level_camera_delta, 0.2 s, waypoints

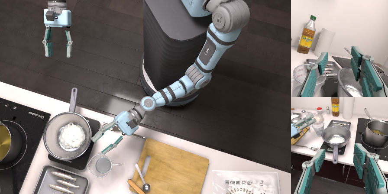R -314 914 395, -6 50 -87, -100 0 7, 60. L -162 1006 70, -74 -13 -66, -57 -39 72, 48. Camera 1189, 0 97 24, 100 0 0

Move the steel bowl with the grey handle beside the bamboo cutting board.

R500500500 L495506506513487504500
